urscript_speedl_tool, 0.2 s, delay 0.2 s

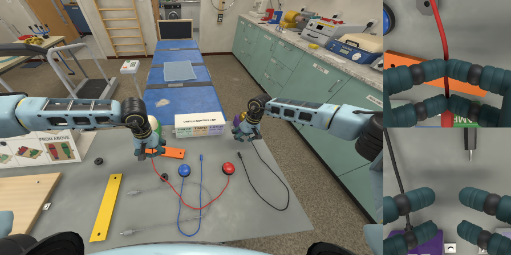R 265 533 383, 1 100 -5, -100 0 -8, 18, tips 19 -17 109, 19 17 109, -19 17 109, -19 -17 109. L -159 461 263, 0 100 0, -99 0 -11, 0, tips 19 4 110, 19 -7 110, -19 -6 107, -19 7 107. Base. Camera 588, 0 75 66, 100 0 0

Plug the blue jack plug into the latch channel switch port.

speedl(in_tool([0.100, 0.210, -0.011, 0.00, -0.07, 0.11]), a=5) # right
rq_move(213) # right
set_thumb([0.000, 0.000, 0.000]) # right
set_index([0.000, 0.000, 0.000]) # right
set_middle([0.000, 0.000, 0.000]) # right
set_ring([0.000, 0.000, 0.000]) # right
speedl(in_tool([0.000, 0.000, 0.000, 0.00, 0.00, 0.00]), a=5) # left
rq_move(255) # left
set_thumb([0.000, 0.000, 0.000]) # left
set_index([0.000, 0.000, 0.000]) # left
set_middle([0.000, 0.000, 0.000]) # left
set_ring([0.000, 0.000, 0.000]) # left
set_base([0.000, 0.000, 0.00])
